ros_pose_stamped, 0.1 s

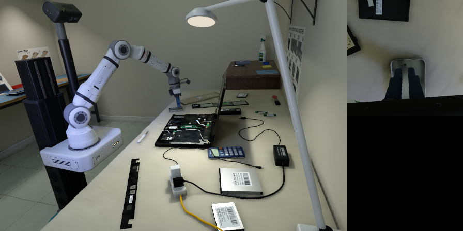R 389 536 33, 8 4 -100, 50 -86 0, 10. Base. Camera 962 -798 505, -39 85 -35, 92 39 -9
pose: {position: {x: 0.3890, y: 0.5355, z: 0.0328}, orientation: {x: -0.965, y: -0.260, z: -0.042, w: 0.012}}
gripper: {position: 0.0101}
base: {forward: 0.0000, left: 0.0000, turn_left: 0.000}

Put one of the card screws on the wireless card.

pose: {position: {x: 0.3890, y: 0.5356, z: 0.0215}, orientation: {x: -0.965, y: -0.260, z: -0.042, w: 0.012}}
base: {forward: 0.0001, left: 0.0000, turn_left: 0.000}
